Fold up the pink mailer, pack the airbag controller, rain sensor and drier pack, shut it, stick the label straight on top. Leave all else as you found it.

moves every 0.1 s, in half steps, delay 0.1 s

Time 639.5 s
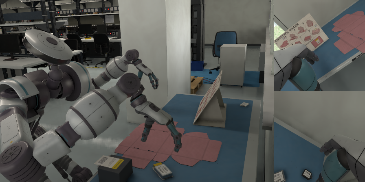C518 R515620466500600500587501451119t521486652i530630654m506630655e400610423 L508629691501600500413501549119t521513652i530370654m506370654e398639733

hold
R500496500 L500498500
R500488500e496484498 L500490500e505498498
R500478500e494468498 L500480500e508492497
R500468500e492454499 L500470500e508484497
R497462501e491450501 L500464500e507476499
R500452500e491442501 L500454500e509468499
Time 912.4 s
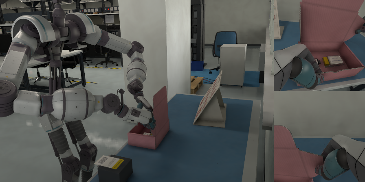C518 R508638537535580549585495448000t522551652i526567655m509554581e361572484 L496660604467577446408487538000t523449652i525433653m509445578e490573750

R493502508501522503500m500501498e494520510
R485502516501548503500e486552524
R479502524500564500500e491578539
R480502529500568500500t504526489m500501499
R482502534500566500500
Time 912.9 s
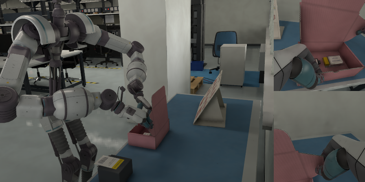C518 R504638540550580534560496420000t520551652i526567655m509555579e359584490 L496660604467577446408487538000t523449652i525433653m509445578e490572750

R482504538502562501500
R485504543502556501500e548578563
R490502546502548501500t506523490i504474488
R495500545501530503500t502511496i501487495
R495500539503512503500t499500500i501500500
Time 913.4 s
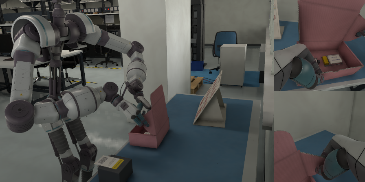C518 R501638548560579512521498402000t521551652i525568655m509555579e368602503 L496660604467577446408487538000t523449652i525433653m509445578e490572750

R495500535503500503500t499500500i501500500
R497502535501492503500t499500500i501500500
R499502540501486503500t499500499
R503502546500482500500t499499500i500498499e507498499
R510502549500482500500t499495499i500500498m500500502e514498502
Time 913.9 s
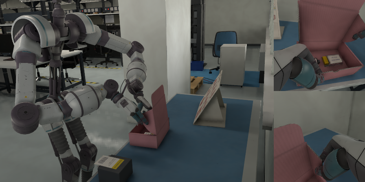C518 R500637557558580516527500404000t521547653i524576657m509555579e370603505 L496660604467577446408487538000t523449652i525433653m509445578e490572750

R519502553500482500500t500490499i500502497m500499507e525504508
R538500550502486501500t499486499i500503496m500497507e538508518
R554498541t500485500i499506497m500499508e552512525
R565496526t500488501i498511498m500501505e557508525
R566500514t500494501i498510499m500501506
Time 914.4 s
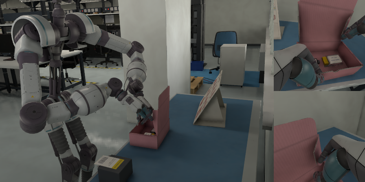C518 R510637567557580521535500406019t521530653i523585653m509554588e380605510 L496660604467577446408487538000t523449652i525433653m509445578e490572750

R560502501
R550504494i499505501
R533504494i499503502
R517504496i499501502
Ri499500502m500500501
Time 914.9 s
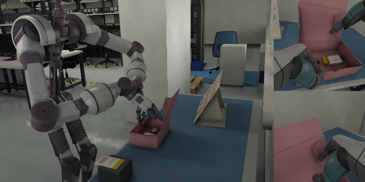C518 R520637567556580521535500406025t521527653i522592654m509554592e387606513 L496660604467577446408487538000t523449652i525432653m509445578e490572750

Ri499499501
hold
Ri500499501
hold
Ri500499500
R480502503e485496490
R444500505i500497500e461496480
R416500499t501501500e437494470
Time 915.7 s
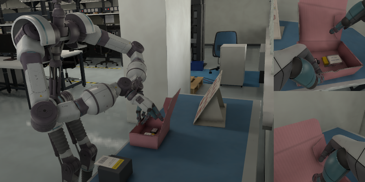C518 R517637567557580521535500406023t521527653i522588655m509554593e384605511 L496660604467577446408487538000t523449652i525433653m509445578e490572750

R408504487t501506499i501495499m500500499e425492467
R411510475t501514497i502487497m500500496e417486464
R415516465t502521495i503480494m500499496e413478460
R437514470t502519495i503481495m500500496
R468508483t501511497i502490497m500500496
